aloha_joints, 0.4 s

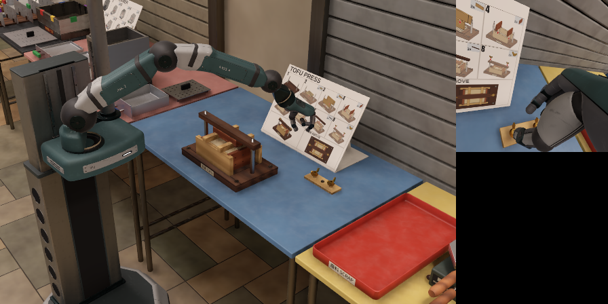R joints -55 51 62 28 18, 470 634 1016, -12 16 -98, 76 65 1, 15, tips 16 25 124, 16 66 125, 6 44 73. Torso joints 653. Base. Camera 1604 -751 1965, -64 58 -51, 67 74 -1
[-0.963, 0.889, 1.086, 0.481, 0.315, 0.16, 0.016, 0.025, 0.124, 0.016, 0.066, 0.125, 0.006, 0.044, 0.073, 0.653, 0.000, 0.000, 0.000]

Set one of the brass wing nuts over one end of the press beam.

[-0.912, 1.140, 0.783, 0.529, 0.442, 0.21, 0.015, 0.023, 0.124, 0.015, 0.071, 0.125, 0.006, 0.044, 0.075, 0.653, 0.000, 0.000, 0.000]
